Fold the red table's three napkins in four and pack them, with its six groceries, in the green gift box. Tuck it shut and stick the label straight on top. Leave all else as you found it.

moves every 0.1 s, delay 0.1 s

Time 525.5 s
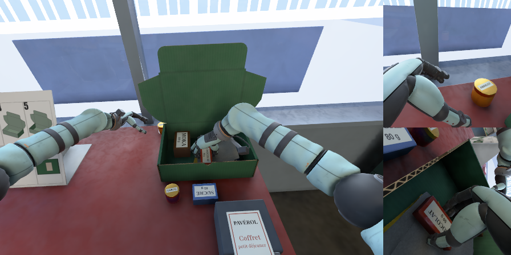C538 R508614353499597523400500497046t513506605i518564606m504565605e572572285 L446608391571569513518500402072t513503604i517420607m503418605e400566291 E508524

Rt499502500
hold
hold
R501493499t500494500i500508500m499508500 Lt500494501i501498499m500505500
R501486499t500488500i500513500m499513500 L502498499i501504499
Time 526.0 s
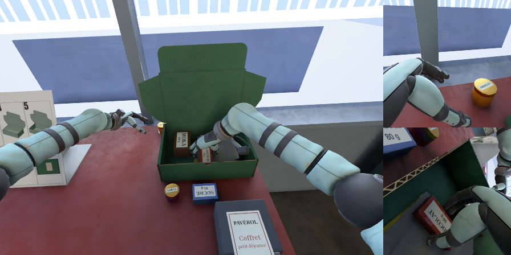C538 R508614353499597523400500497051t513507605i518570606m504570605e572572285 L446608391571569513518500402072t513503604i517420607m503418605e400566291 E508524

R501480498t500484498i499514499m500518500 Lt500494500
R501476498499500500500t500487498i499510499 L503499499t500497500i500497499m501500500
R501476498i500507498 L504499500t500485500i499501501m500505500
R500477497m500503500 L505499500500501500500t500500499i500500499m500501500
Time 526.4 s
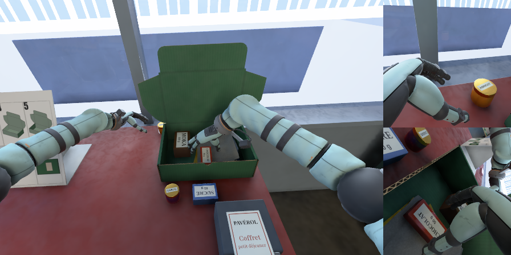C538 R508606353499597523400500497080t512493604i518585605m504587606e572568286 L447608391571569513518500402062t513497605i518423606m503423605e400566292 E508524

R501478497 L506500500t500502500i500501499m500501500
R501479496e500487502 L506500500i500497498
R500480490499499501500i500501500 L507500500i500500499
R500480482 L509501500t500492500i500503501m500503500
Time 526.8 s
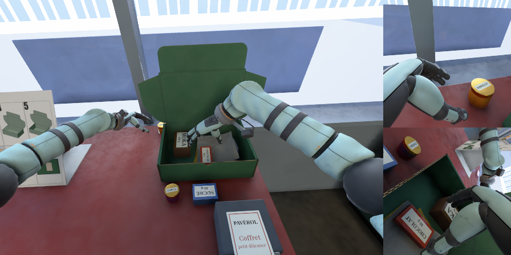C538 R508597352499598522400500497081t512489603i518588604m504590605e574563287 L449609392571569512517500401060t513496605i518422606m503424605e402568293 E508524

R500482473498500500500 L510502500t501480498i500512501m500507499
R499485468 L511502500t500500499i500501500m500501500
R499491467498500500500 L511502500t500507500i500499499m500498500
R499497467497500500500 L511501500
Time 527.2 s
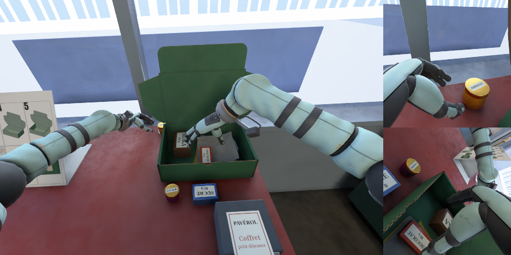C538 R507590342499598520400500497081t512489603i518589604m504590605e581560285 L453611393571569512517500401043t513485604i518429606m503429605e405569294 E508524

R499502467 L510501500
R499506468498500500500 L509501500m500499500
R499510469498500500500 L510501499
R498512472498499500500 L510500499
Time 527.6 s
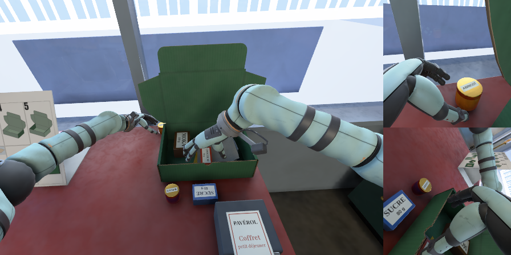C538 R506591328499598518400500497081t512489603i518589604m504590605e588561282 L457613394571569512517500401060t513497605i518424605m503425605e408569296 E508524

R499514480498499500500 L509500499
R500515487 L509500499
R500517491 L510499499
R500518494 L509499499
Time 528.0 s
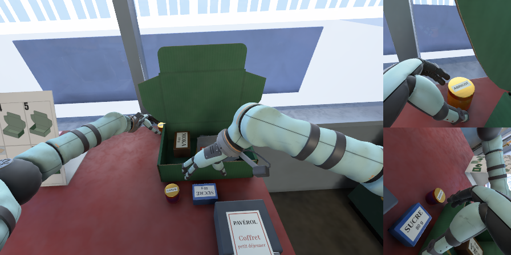C538 R506598319499599516400500496081t512489603i518589604m504590605e592565280 L460614395571569512517500401060t513497605i518424605m503425605e410570297 E508524

R500516495 L506499499
R500512497 L504498498
R500506499
hold
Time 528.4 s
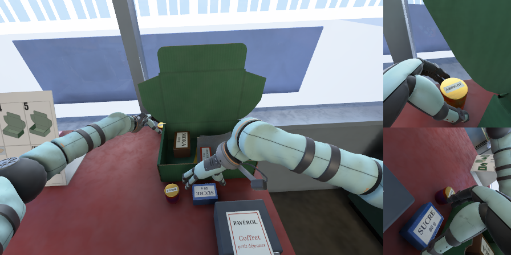C538 R505605317499599516400500496081t512489603i518589604m504590605e592570279 L463614395571569512517500401060t513497605i518424605m503425605e412570297 E508524

L501498498
hold
R501499499
R501502499
R501505498
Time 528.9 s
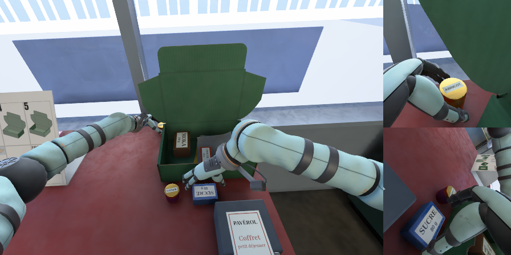C538 R505606318499599516400500496081t512489603i518589604m504590605e592570279 L463614395571569512517500401060t513497605i518424605m503425605e412570298 E508524

R500508498
R500511499500501500500
R500513499
R500513499
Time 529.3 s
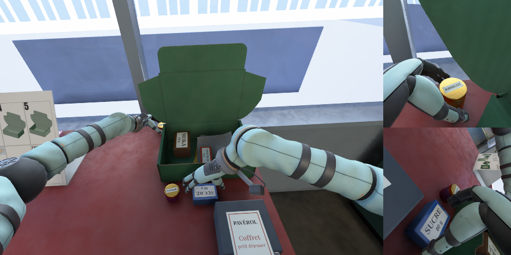C538 R505610317499599515400500497081t512489603i518589604m504590605e592573278 L463614395571569512517500401060t513497605i518424605m503425605e412570298 E508524

R500510499
R500506499
R500503499
hold
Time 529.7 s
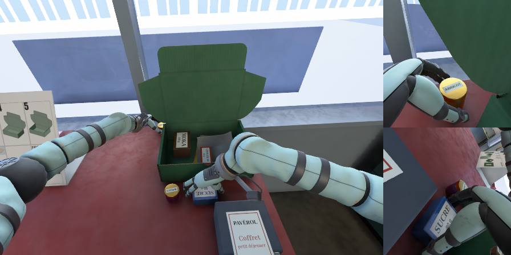C538 R505615317499599515400500497081t512489603i518589604m504590605e592576277 L463614395571569512517500401060t513497605i518424605m503425605e412570298 E508524

hold
hold
Rt500505502i500491502m500495500 Lt500497500i500505500m500505500
hold
Ri500492501 Lt500497500i500505500m500505500
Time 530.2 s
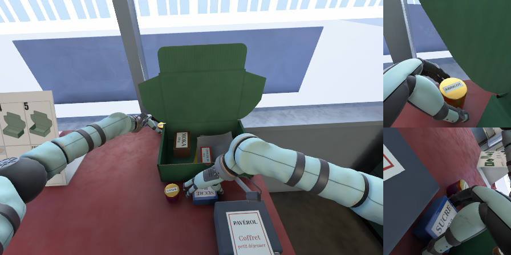C538 R505616318499599515400500497081t513491604i518585605m504588605e591576277 L463614395571569512517500401057t513496605i518426605m503427605e412570298 E508524

Rt500505501i500496500m500496500 Lt500497500i500505500m500505500
Rt500505500i500497500m500495500 Lt500497500i500505500m500505500
Ri500496500 Lt500497500i500505500m500505500
Rt500503500m500495500 Lt500497500i500505500m500505500
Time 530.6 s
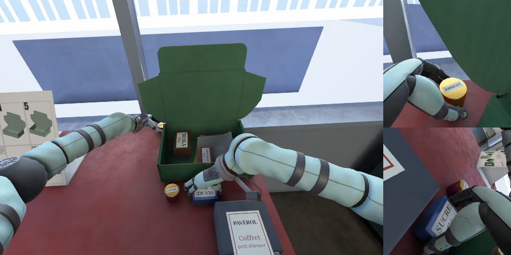C538 R505616318499599515400500497073t513496605i518579606m504583605e591576277 L463614395571569512517500401049t513493605i518431605m503432605e412570298 E508524

Rt500499500i500501500m500495500 Lt500496500i500505500m500505500
R501498498m500495500 Li500505500m500505500
Rt500499500m500495500 Lt500496500i500505500m500505500
Rt500504501i500498500m499500500 Lt500496500i500505500m500505500
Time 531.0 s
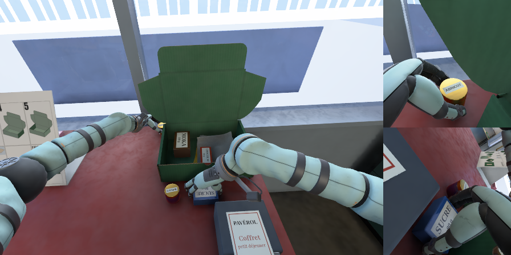C538 R505616317499599515400500497070t513496605i518580606m504578605e592576277 L463614395571569512517500401039t513489605i518438605m504438605e412570298 E508524

Rt500509501i500495500m500499500 Lt500495500i500505500m500501500
Rt500513501i500492500 Lt500499500i500501500m500501500
Rm500497500 Lt500494499i500502499m500502499
Rm500495500 Lt500490499i500505499m500504499
Lt500488498i500507498
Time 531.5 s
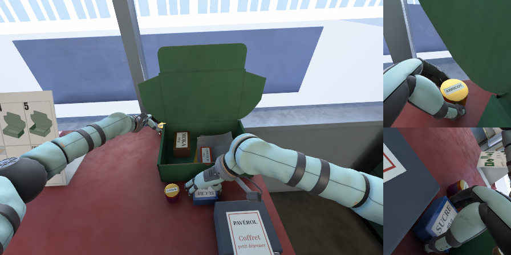C538 R505616317499599515400500497066t513500605i518578605m503578605e592576277 L463614395571569512517500401036t513488605i518440605m503440606e412570298 E508524

Lm500504499
Lt501488498i500507498m500506498
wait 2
R500497499 L501496497
R500494499 L500494497
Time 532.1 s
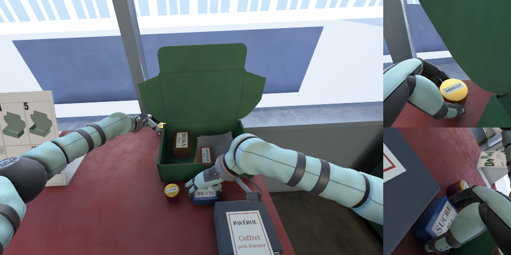C538 R505616317499599515400500497066t513499605i518577605m503578606e592576277 L463614395571569512517500401034t513488604i518441605m503441605e412570298 E508524

R501491499 L498492498
R501489499 L496491497e499495501
R501487499 L494491497
R501486498 L492491497
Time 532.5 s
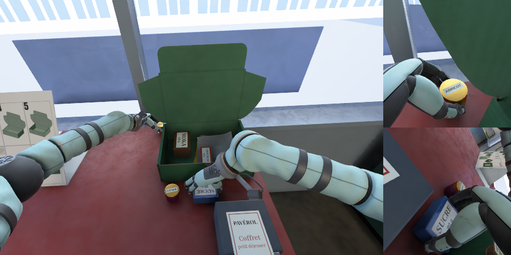C538 R505613317499599515400500497066t513499605i518577605m503578606e592574278 L462612394571569512517500401034t513488604i518442605m503441605e411568297 E508524

R501485499 L489492496
R501484500 L486492495
R502482499 L483491494
R503482499 L480491494
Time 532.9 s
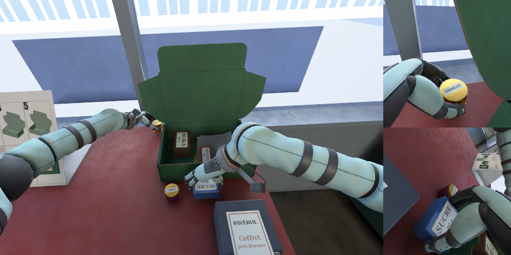C538 R505607317499599515400500497066t513499605i518577605m503578606e592570278 L457610394571569512517500401034t513488604i518442605m503441605e407566296 E508524

R502484500 L482493495
R501488500 L487495496
R501493499 L493496497
hold
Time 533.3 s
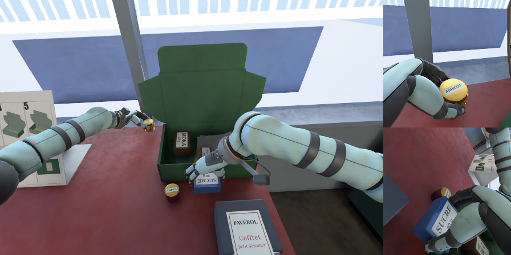C538 R506601318499599515400500497066t513499605i518577605m503578606e593567279 L450608392571569512517500401034t513488604i518442605m503441605e402566293 E508524

hold
hold
R502492499 L497495494
R504485500 L492491489
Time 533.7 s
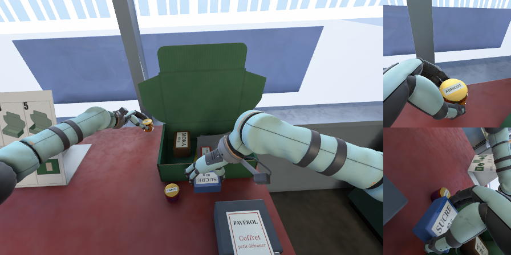C538 R506600318499599515400500497066t513499605i518577605m503578606e593566279 L449607392571569512517500401034t513488604i518442605m503441605e402566293 E508524

R506478502 L487487484
R507475504 L486485481
R508479506 L489485481
R510486508 L494486481
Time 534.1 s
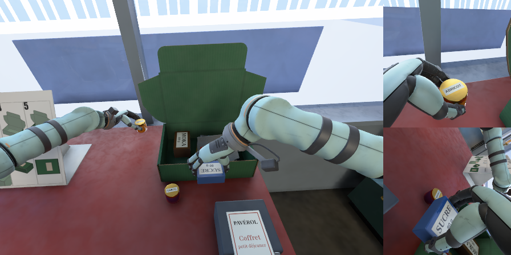C538 R509591320499599515400500497066t513499605i518577605m503578606e594561279 L443603386571569513517500401034t513488604i518442605m503441605e394562288 E508524

R512493513 L499487482
R513497518501500500500 L502487482
R515499524502500500500 L503487482e492485493
R515499528502500500500 L503487483
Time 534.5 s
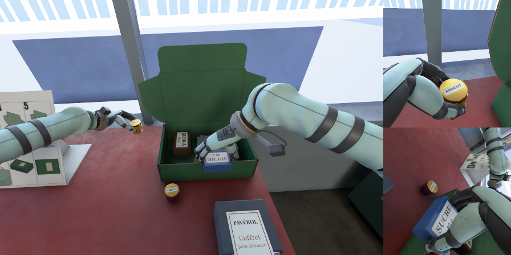C538 R514589327499599516400500497066t513499605i518577605m503578606e594560279 L442598378571569513517500402034t513488604i518442605m503441605e387556283 E508524

R515499531502500500500i499493501m501496500 L504488484
R515498531503500500500 L505489484
R513498528 L506489484
R511499525502501500500 L507488485
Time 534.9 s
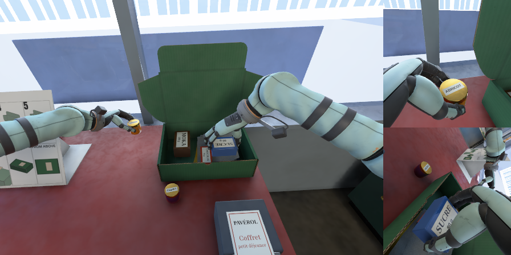C538 R520589341499598519400499497066t513499605i518577606m504578606e591560281 L444594372571569513517500402034t513488604i518442605m503441605e384549278 E508524

R509503521 L511487486
R506509517 L516487486
R505516514 L521487488
R505520511 L523488490
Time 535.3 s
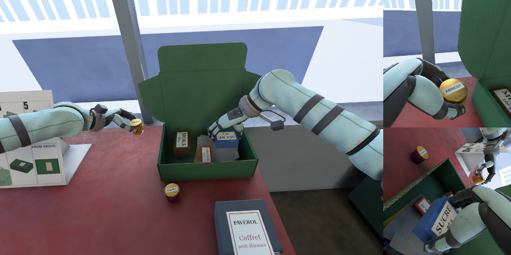C538 R523593350499598519400499497066t513499605i518577606m504578606e585561284 L449589366571569513517500402034t513488604i518442605m503441605e382545276 E508524

R503520506 L521491492
R501517502 L516494495
R500515499501500500500 L512496497
R501514499 L510496497
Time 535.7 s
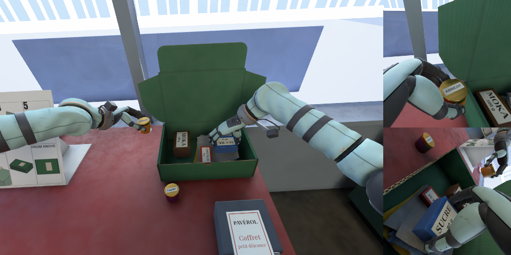C538 R524602353499598520400499497066t513499605i518577606m504578606e582566284 L456586364571569513517500402034t513488604i518442605m503441605e383544278 E508524

R501513499 L509497497
R501512499 L508497498
R501509498
R500505498e497500501 L502498498
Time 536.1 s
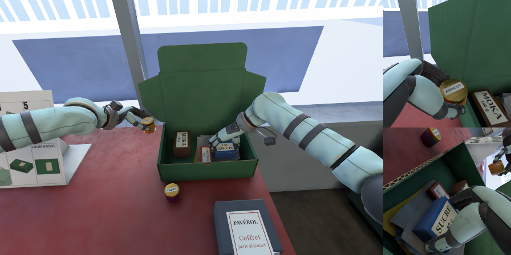C538 R524608354499598520400500497066t513499605i518577606m504578606e581569283 L460586364571569512517500401034t513488604i518442605m503441605e385545279 E508524

R500501498 L501498498
hold
hold
hold
R501500498
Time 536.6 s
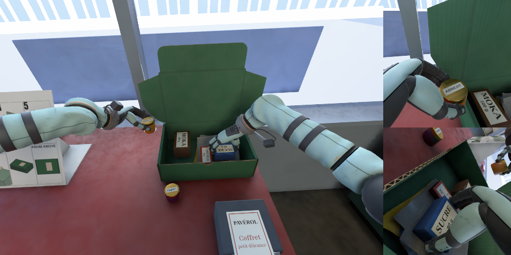C538 R524610354499598520400500497066t513499605i518577606m504578606e582569283 L460586364571569512517500401034t513488604i518442605m503441605e385545279 E508524

R501501498
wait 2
Rt500509501i500494500
R501499499t500504500i500497500m500498499
Rt500499500i500501500m500501500
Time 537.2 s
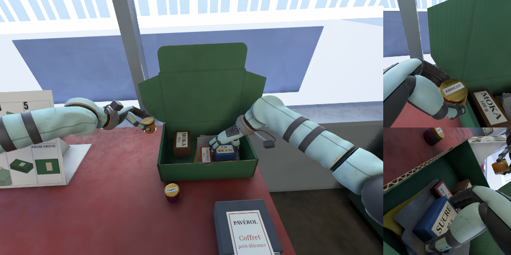C538 R524610354499598520400500497066t512499605i518577606m504578606e582570283 L460586364571569512517500401034t513488604i518442605m503441605e385545279 E508524

hold
Rt500499500i500502500m500502500
Rt500498500i500502500m500502500
R501498498t500497500i500503500m500504500
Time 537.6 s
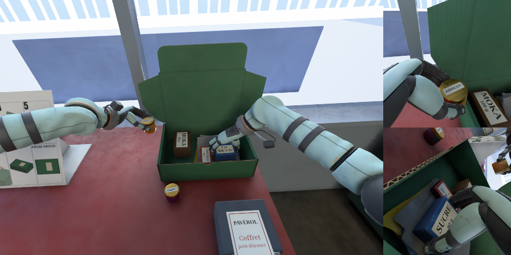C538 R524611354499598520400500497070t512497604i518579606m504579605e581570283 L460586364571569512517500401034t513488604i518442605m503441605e385545279 E508524

Rt500496500i500505500m500506500
Ri500505500
hold
hold
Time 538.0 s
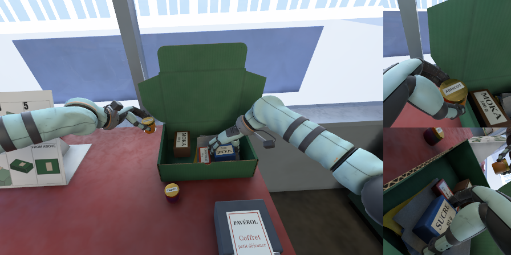C538 R525610354499598520400500497080t512493604i518585606m504585606e582570283 L460586364571569512517500401034t513488604i518442605m503441605e385545279 E508524

hold
hold
hold
R500493498
R500486498 L502497499
